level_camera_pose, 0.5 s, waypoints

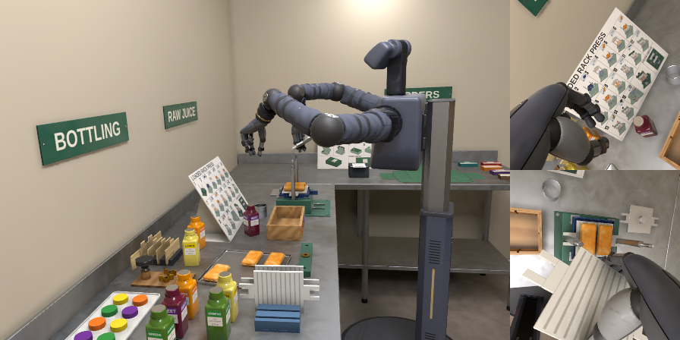R 224 261 1750, 54 75 -37, -46 64 62, 96, tips 15 -18 119, 21 112 120, 4 102 126, -13 110 120, -28 110 98. L -9 247 1465, 0 100 0, 75 0 -66, 20, tips 15 -29 125, 24 -64 126, 6 -64 125, -10 -41 66, -21 -39 59. Base. Camera 1414, -1 21 98, 100 5 0
R556565687554575463454564562096t500500500i500500500m500500500r500500500l500500500 L498562616500600500575500434020t500500500i500500500m500500500r500500500l500500500 B500500500

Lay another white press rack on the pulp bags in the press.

R551571701538591484422541547095t497507501i500496502m500495501r500496502l500499501 Lm500501500
